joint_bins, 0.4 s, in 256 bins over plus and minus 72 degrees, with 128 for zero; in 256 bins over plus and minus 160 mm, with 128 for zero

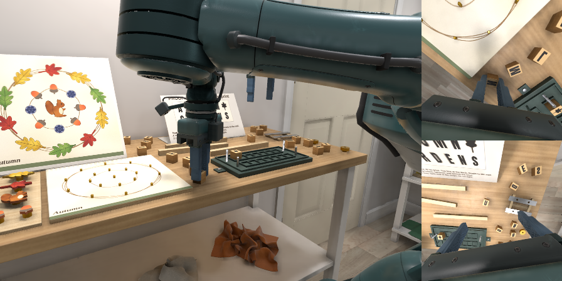R joints 104 57 -86 97 -80 104 -126, 460 -302 153, 0 1 -100, -21 -98 -1, 110. L joints 98 32 -101 102 -85 82 -109, 448 109 22, 1 1 -100, 4 -100 -1, 23. Torso joints 279. Base. Camera 166 587 234, 46 -85 -25, -88 -48 2

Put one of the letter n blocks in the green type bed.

128 128 128 128 128 128 128 255 135 119 133 129 136 133 165 0 128 128 128 128
